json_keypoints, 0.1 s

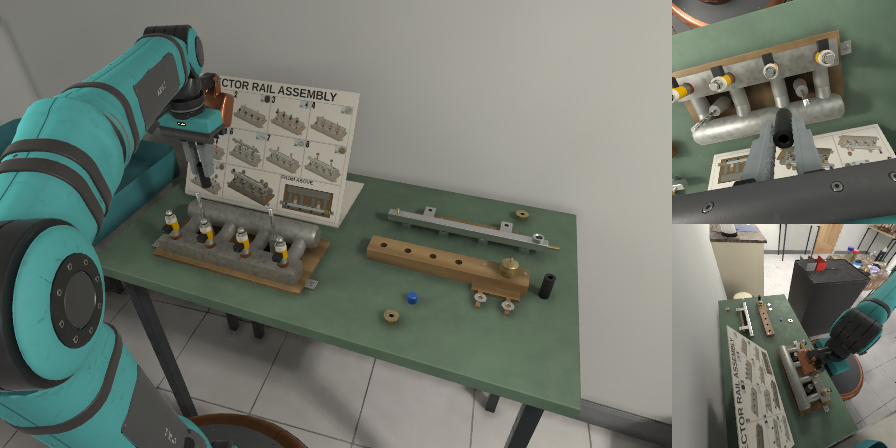R 325 353 200, 1 -1 -100, -49 87 -1, 18. Camera 50 -420 671, 48 62 -62, 78 -63 -3
{"arm": {"points": [324.1, 353.8, 319.5, 334.3, 336.3, 199.7, 315.4, 369.7, 199.4]}}

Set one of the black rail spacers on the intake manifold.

{"arm": {"points": [314.6, 382.0, 308.2, 319.7, 373.2, 188.2, 309.6, 391.0, 188.3]}}
